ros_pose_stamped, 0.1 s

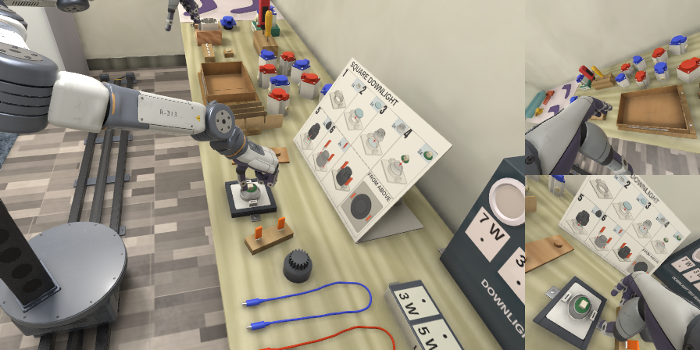R 374 -650 891, 0 0 -100, 85 -53 0, 32, tips 15 14 125, 15 80 126, 7 44 74, -10 40 66, -21 39 59. L 621 -66 1056, 0 0 -100, -100 0 0, 96, tips 15 12 123, 21 -106 124, 4 -106 125, -13 -107 122, -28 -104 102. Base. Camera -83 -1058 1468, 56 49 -67, 68 -73 4
right_pose: {position: {x: 0.3743, y: -0.6498, z: 0.8911}, orientation: {x: 0.875, y: 0.485, z: 0.000, w: 0.001}}
right_gripper: {position: 0.0325}
right_thumb: {thumb_x: 0.0147, thumb_y: 0.0143, thumb_z: 0.1246}
right_index: {index_x: 0.0151, index_y: 0.0800, index_z: 0.1256}
right_middle: {middle_x: 0.0066, middle_y: 0.0436, middle_z: 0.0737}
right_ring: {ring_x: -0.0095, ring_y: 0.0403, ring_z: 0.0657}
right_little: {little_x: -0.0210, little_y: 0.0390, little_z: 0.0593}
left_pose: {position: {x: 0.6212, y: -0.0662, z: 1.0560}, orientation: {x: 0.707, y: -0.707, z: 0.000, w: 0.000}}
left_gripper: {position: 0.0960}
left_thumb: {thumb_x: 0.0150, thumb_y: 0.0120, thumb_z: 0.1231}
left_index: {index_x: 0.0211, index_y: -0.1056, index_z: 0.1242}
left_middle: {middle_x: 0.0040, middle_y: -0.1062, middle_z: 0.1253}
left_ring: {ring_x: -0.0126, ring_y: -0.1069, ring_z: 0.1215}
left_little: {little_x: -0.0282, little_y: -0.1043, little_z: 0.1022}
base: {forward: 0.0000, left: 0.0000, turn_left: 0.000}

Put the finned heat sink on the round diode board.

right_pose: {position: {x: 0.3535, y: -0.7052, z: 0.8997}, orientation: {x: 0.862, y: 0.507, z: -0.001, w: 0.000}}
right_gripper: {position: 0.0333}
right_thumb: {thumb_x: 0.0148, thumb_y: 0.0136, thumb_z: 0.1246}
right_index: {index_x: 0.0151, index_y: 0.0803, index_z: 0.1255}
right_middle: {middle_x: 0.0066, middle_y: 0.0436, middle_z: 0.0738}
right_ring: {ring_x: -0.0096, ring_y: 0.0403, ring_z: 0.0657}
right_little: {little_x: -0.0207, little_y: 0.0391, little_z: 0.0594}
left_pose: {position: {x: 0.6213, y: -0.0667, z: 1.0559}, orientation: {x: 0.707, y: -0.707, z: 0.000, w: 0.000}}
